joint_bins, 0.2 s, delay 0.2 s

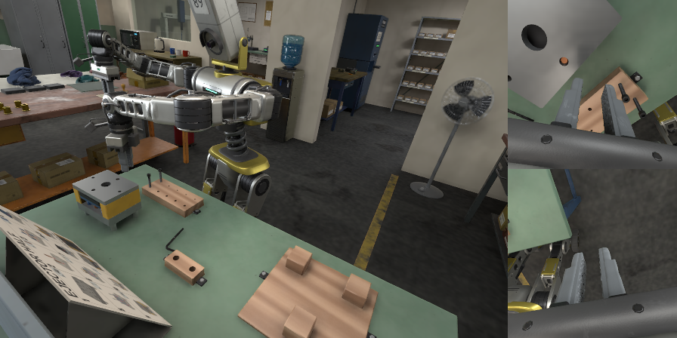R joints 89 72 -63 112 -79 114 29, 365 -340 292, 0 0 -100, 23 -97 0, 17. L joints 95 12 -98 88 95 -83 32, 434 -8 151, 0 0 -100, -69 -73 0, 24. Torso joints 467. Base. Camera 667 821 590, -62 -63 -47, -74 66 9

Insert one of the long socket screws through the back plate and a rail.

128 128 128 128 128 128 128 40 126 124 126 139 125 132 171 56 128 128 128 128
